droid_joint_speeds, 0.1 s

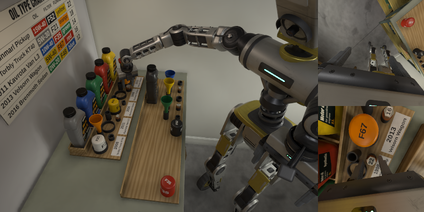R joints 36 74 -54 57 -102 67 79, 360 -652 54, -1 -16 -99, -99 11 -1, 41. L joints 107 59 -82 124 -70 103 -112, 333 216 354, 0 0 -100, 0 -100 0, 110. Torso joints 483. Base. Camera 690 278 812, -36 -62 -69, -86 50 0

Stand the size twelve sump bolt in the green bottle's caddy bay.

[0.03, 0.25, 0.05, 0.30, 0.06, 0.16, 0.03, 0.63, 0.00, 0.00, 0.00, 0.00, 0.00, 0.00, 0.00, 0.00, 0.000, 0.000, 0.000, 0.00]
